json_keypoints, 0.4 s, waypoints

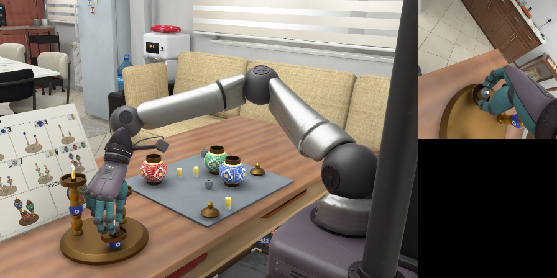R 489 260 79, 1 0 -100, -43 90 -1, 34, tips 15 22 125, 24 71 125, 7 71 125, -10 40 66, -21 39 60. Base. Camera -220 772 566, 61 -73 -31, -76 -65 2
{"arm": {"points": [487.7, 260.5, 198.7, 500.9, 235.5, 79.0, 477.4, 284.5, 78.5], "thumb": [15.5, 21.9, 124.6], "index": [23.9, 71.4, 125.2], "middle": [6.5, 71.3, 125.0], "ring": [-10.3, 40.2, 65.6], "little": [-21.2, 39.3, 59.6]}, "base": [0.0, 0.0, 0.000]}

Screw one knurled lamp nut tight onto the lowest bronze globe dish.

{"arm": {"points": [488.2, 260.5, 197.6, 504.8, 249.5, 77.6, 471.2, 271.5, 77.6], "thumb": [14.5, 30.9, 124.7], "index": [23.9, 63.6, 125.2], "middle": [6.5, 64.5, 125.0], "ring": [-10.3, 40.3, 65.0], "little": [-21.5, 39.2, 59.1]}, "base": [-0.1, 0.5, 0.000]}
